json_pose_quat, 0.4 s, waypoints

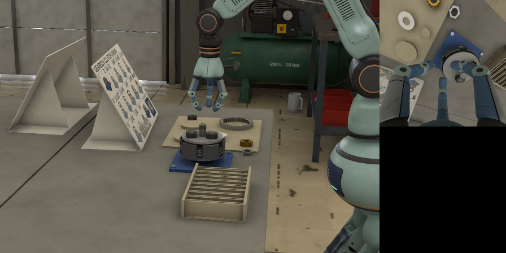R 430 -86 152, 1 1 -100, 16 99 1, 38, tips 0 -28 146, 23 13 145, -23 13 145. Base. Camera 548 1740 644, -3 -96 -29, -100 3 1
{"arm": {"position": [0.430, -0.086, 0.152], "rotation": [0.003, 0.081, 0.997, 0.003], "gripper": 0.038, "thumb": [0.000, -0.028, 0.146], "index": [0.023, 0.013, 0.145], "middle": [-0.023, 0.013, 0.145]}, "base": [0.000, 0.000, 0.000]}

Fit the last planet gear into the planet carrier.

{"arm": {"position": [0.440, -0.234, 0.138], "rotation": [0.002, 0.068, 0.998, -0.002], "gripper": 0.044, "thumb": [0.000, -0.030, 0.146], "index": [0.026, 0.015, 0.146], "middle": [-0.026, 0.015, 0.146]}}
